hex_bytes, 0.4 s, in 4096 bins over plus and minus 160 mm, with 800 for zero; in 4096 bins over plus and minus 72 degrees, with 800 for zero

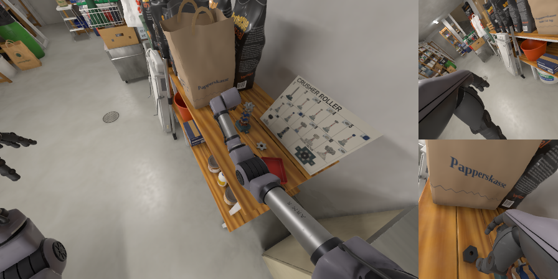R 93 589 579, -6 100 1, 24 1 97, 34, tips 15 13 124, 24 80 125, 5 44 74, -11 41 66, -27 38 59. L -551 371 181, 0 100 0, 36 0 -93, 96, tips 15 12 123, 26 -105 124, 5 -106 125, -16 -106 122, -40 -102 103. Base. Camera 682, 0 83 55, 100 0 0

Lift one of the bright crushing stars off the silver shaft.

64685B443839911804A3E800800800800800800800800800800800800800800800800800800800800800000800800800800800800800800800800800800800800800800800800
